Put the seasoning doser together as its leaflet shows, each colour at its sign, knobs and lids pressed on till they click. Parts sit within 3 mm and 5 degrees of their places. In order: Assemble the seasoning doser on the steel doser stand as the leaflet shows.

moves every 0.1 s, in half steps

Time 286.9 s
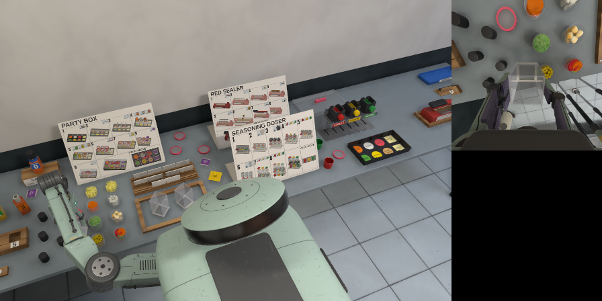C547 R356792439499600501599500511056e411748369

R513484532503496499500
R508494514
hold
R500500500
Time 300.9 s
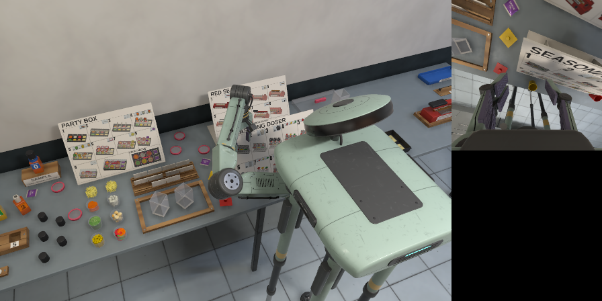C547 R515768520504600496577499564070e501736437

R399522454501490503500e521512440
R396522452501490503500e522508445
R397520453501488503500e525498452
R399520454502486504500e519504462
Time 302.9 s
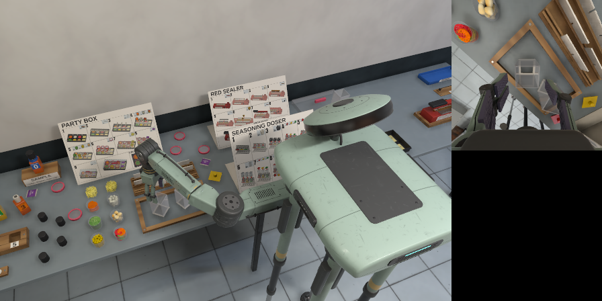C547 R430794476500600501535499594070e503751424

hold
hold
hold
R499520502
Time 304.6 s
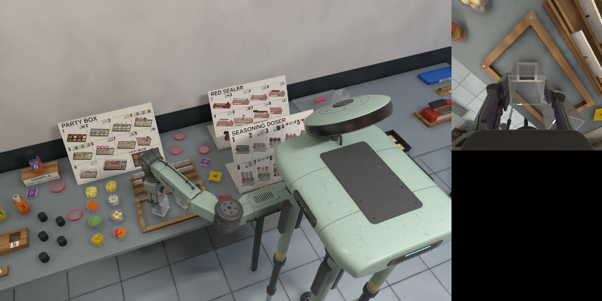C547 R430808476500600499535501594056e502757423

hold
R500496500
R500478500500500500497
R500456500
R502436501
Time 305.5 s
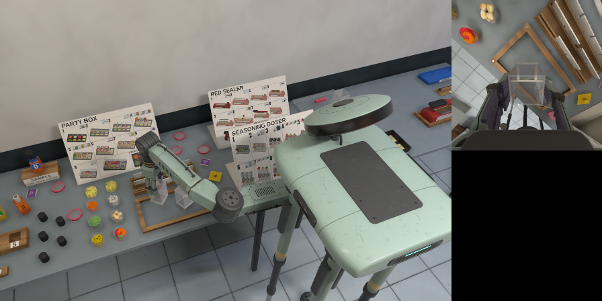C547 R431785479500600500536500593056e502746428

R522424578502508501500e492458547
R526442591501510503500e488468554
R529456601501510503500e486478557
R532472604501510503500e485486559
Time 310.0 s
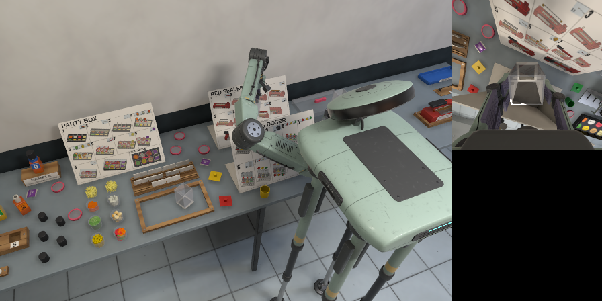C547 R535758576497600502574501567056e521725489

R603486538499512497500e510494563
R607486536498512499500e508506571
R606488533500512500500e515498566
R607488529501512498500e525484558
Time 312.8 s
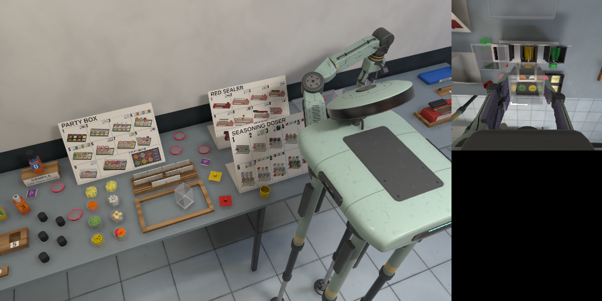C547 R667753603499600499593501537056e594726565

R485550573e502528515
R489550548e494528513
R495536520e491516506
R497518505500500500500
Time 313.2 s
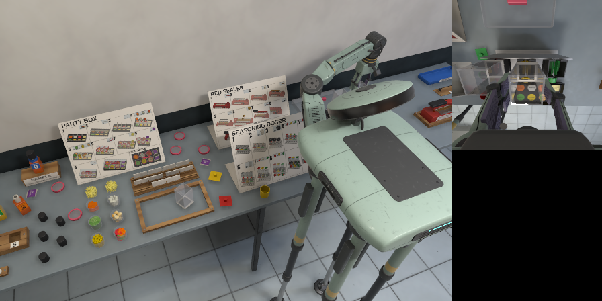C547 R666762611499600500593501536056e594731567

hold
hold
R497500501
hold
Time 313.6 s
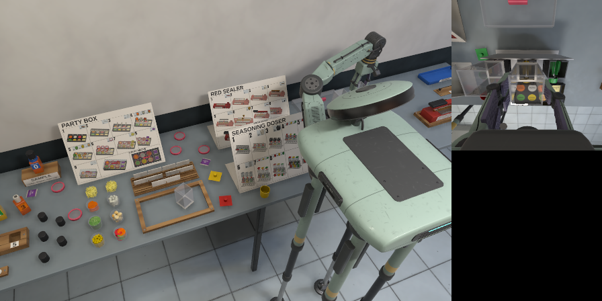C547 R665762611499600500593501536056e594732567

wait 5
R498500499
hold
hold
hold
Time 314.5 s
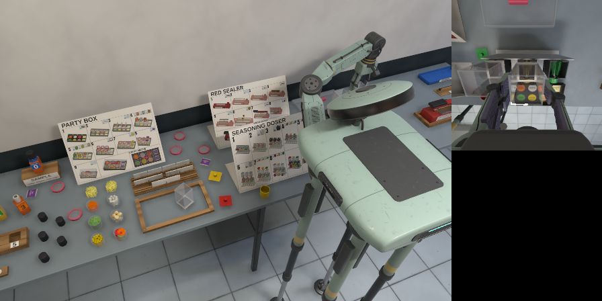C547 R665762611499600500593501536056e593732567

R500512500500502500490
R498522499500502500490
R498522499500500500490
R499516502
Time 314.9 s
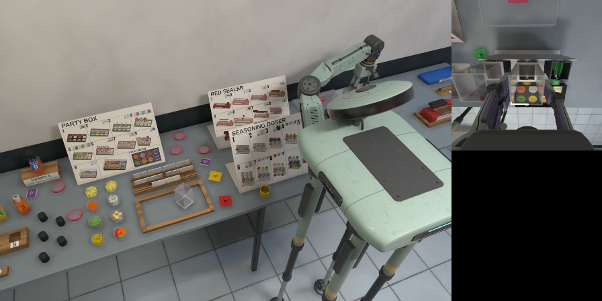C547 R665766611499600500594501535055e592734568

R500510500
R500508500
hold
R500502500
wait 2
R500502500500500500511
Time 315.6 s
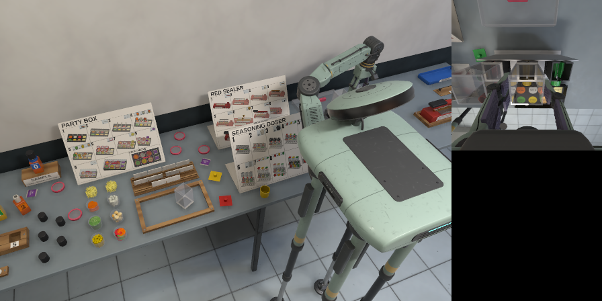C547 R665768611499600500594501535055e591735568

hold
hold
hold
hold
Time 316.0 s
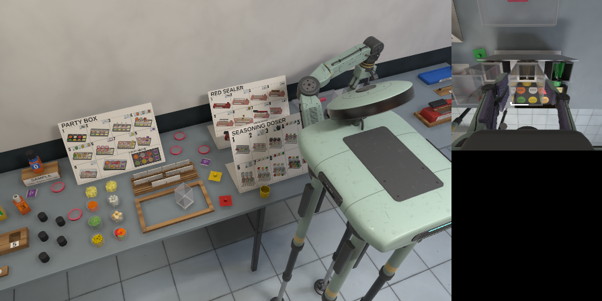C547 R665768611499600500594501535066e591735568

hold
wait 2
R500480500
R500460500500500500504
R501450498
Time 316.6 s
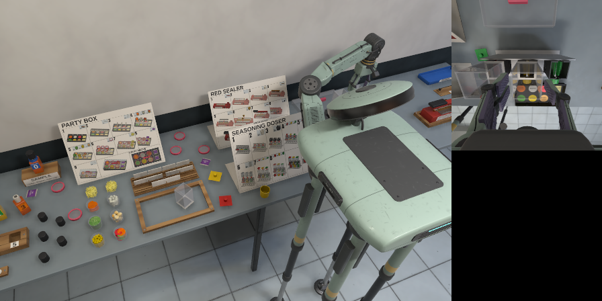C547 R665763611499600500594501535069e592733568

R493452496e505472489
R470464484502498501500e472474485
R442474469503496502500
R420484455504494500500
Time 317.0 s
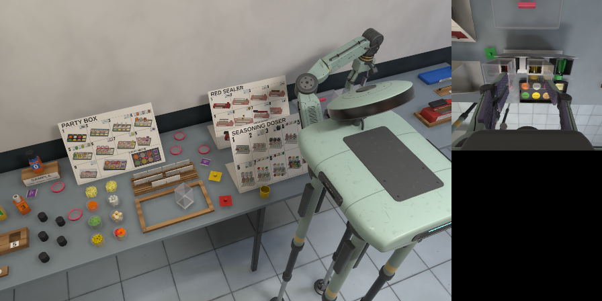C547 R657755606498600502593501537070e587728565

R410488448504494500500
R403494447503494502500e396492463
R402496446502494504500e399494458
R403498444501492503500e404500454
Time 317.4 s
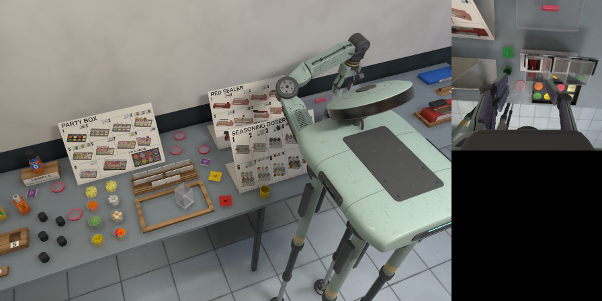C547 R637754594497600506591500541070e565727557

R403498444502492501500e407504449
R400500445503494502500
R400500445502494504500
R402500446501494503500
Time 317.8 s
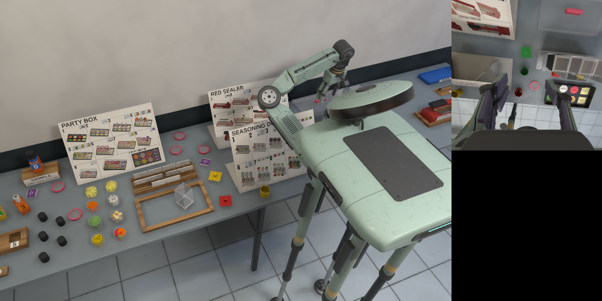C547 R616754582496600509589500546070e546729545

R402500446501492503500e420502420
R405502445502492504500e425492404
R403502444502494504500e430500400
R400502445501494503500e435502389
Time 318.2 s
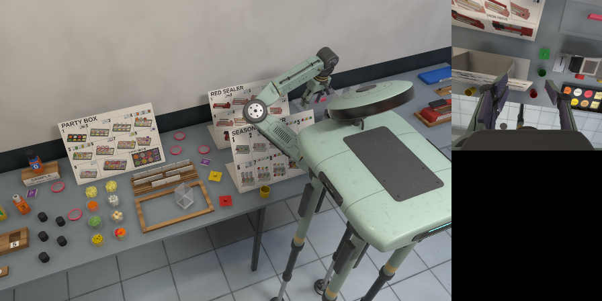C547 R596754570494599511587500550070e530730526

R403502447501494503500e447492377
R402502446501494503500e452502376
R402502446499494502500e461508377
R401504448500492500500e471512373
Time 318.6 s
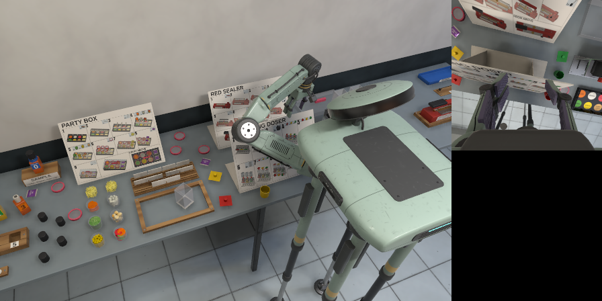C547 R576755559493599512584500554070e520731500

R403506447500492500500e486504364
R403506447499494502500e500498363
R402506449497494501500e512498371
R400506449497494501500e515506385
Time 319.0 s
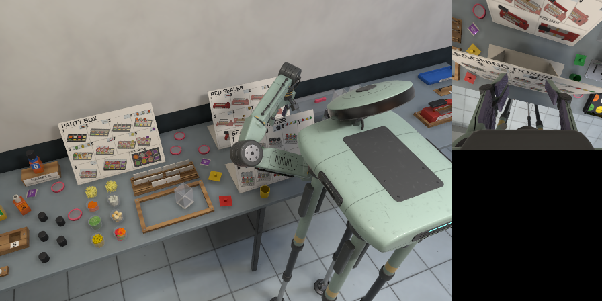C547 R555756547493599511582500558070e519732471

R402508449497494501500e523504394
R402508449497494501500e523510410
R403510451497494498500e526508420
R400512452495494497500e525508433
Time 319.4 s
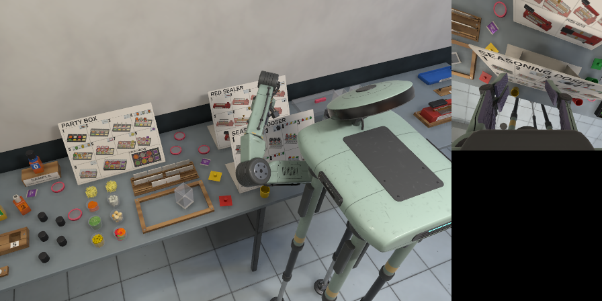C547 R534758536494599509579499561070e524734451

R402512453492496497500e529494445
R402514453492496497500e521500459
R399516454492494495500e519494469
R401518455492494495500e518490478
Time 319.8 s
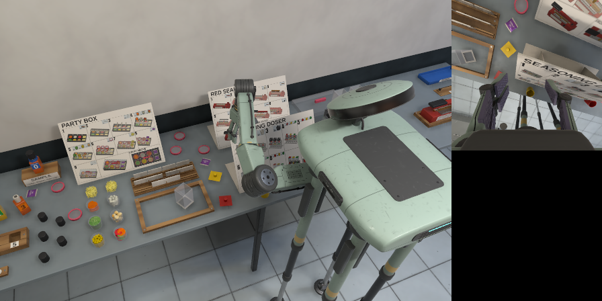C547 R513761525498600504577499564070e529734441

R399518454490496496500e509496489
R402520453492496495500e497510498
R400522452493494496500e489518503
R403522451493494496500e498502503
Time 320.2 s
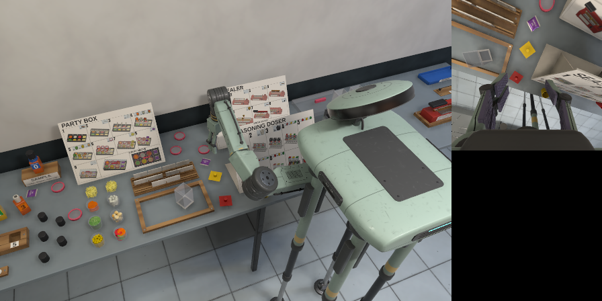C547 R493766514503600499575499566070e530736440

R406522451494494499500e505486503
R405524448496494500500e500494504
R407526445497492501500e490514505
R409532441501490503500e491522499
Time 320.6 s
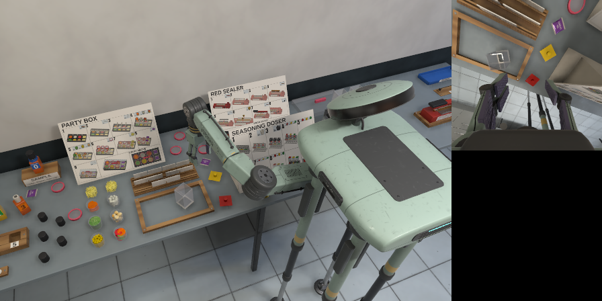C547 R473771502505600497571499570070e529736441

R416536443503490507500e495524492
R423548442505490508500e495532485
R433564449505492508500e494538482
R449578464503494507500e497540482
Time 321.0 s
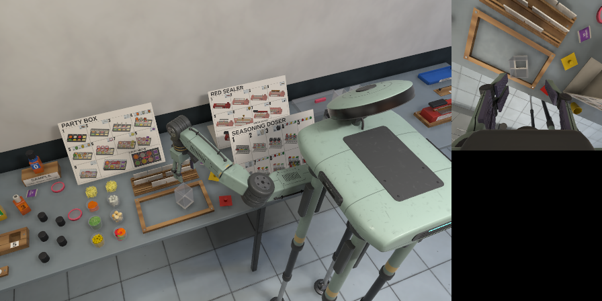C547 R459782490502600500567499575070e528743438

R469580478501494506500
R484564492
R494542499
R499518502
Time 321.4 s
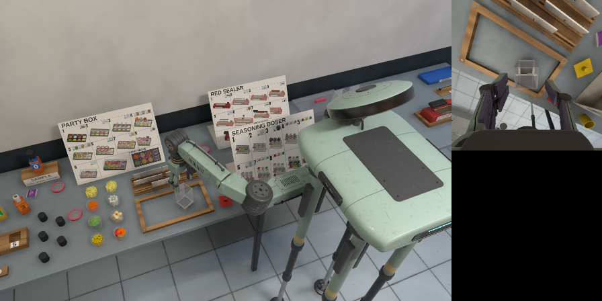C547 R456794488500600500565500576070e527750436

hold
hold
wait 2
R501520498
R500540496
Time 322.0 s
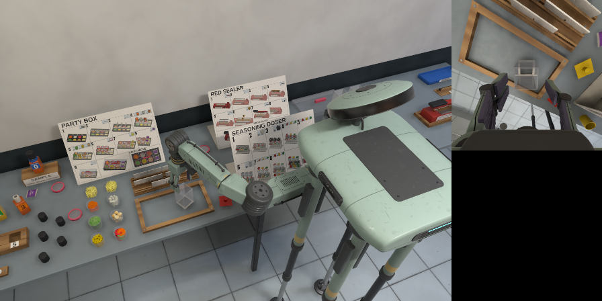C547 R456795488500600500565500576070e528751435

R500552496498500499500
R501548498e503518492
R502542501
R500530500
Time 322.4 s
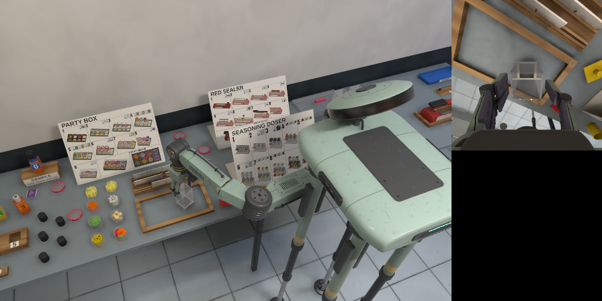C547 R456806487500600500565500576070e528755434

R500516500
hold
hold
R500500500501502498483
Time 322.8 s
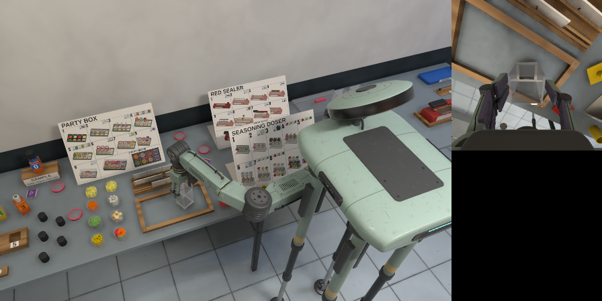C547 R456808487500600500565500576070e528757433

hold
R500500500500500500500
hold
R500500500
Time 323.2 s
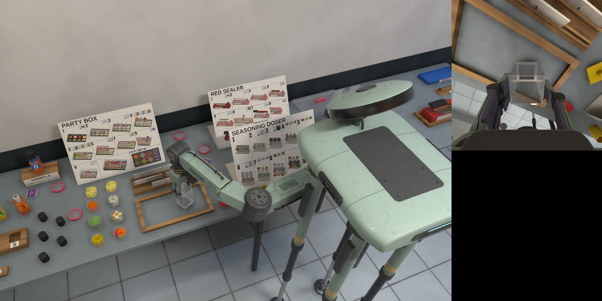C547 R456808487500600500565500576056e527757433

hold
R500498500500500500497
R500480500
R500458500
R500444500
